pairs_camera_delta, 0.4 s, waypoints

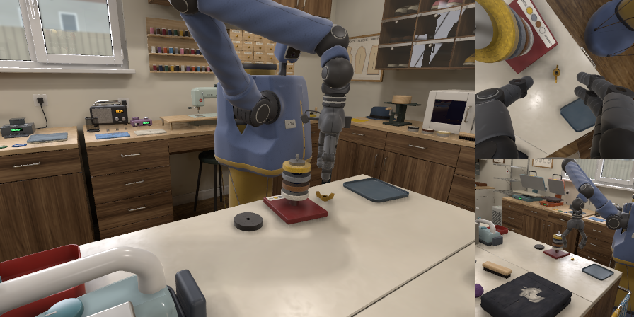R 258 26 800, -1 95 32, 28 -30 91, 80, tips 0 -52 176, 15 50 178, -15 50 178. Base. Camera 1242, 1 -96 -29

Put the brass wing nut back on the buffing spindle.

position x=+6 y=+41 z=+17 rotation rx=-0.8 ry=+0.1 rz=-0.6 grip=+1 thumb thumb_x=+0 thumb_y=+0 thumb_z=+0 index index_x=+0 index_y=+0 index_z=+0 middle middle_x=+0 middle_y=+0 middle_z=+0 | base forward=+0 left=+1 turn_left=+0.0
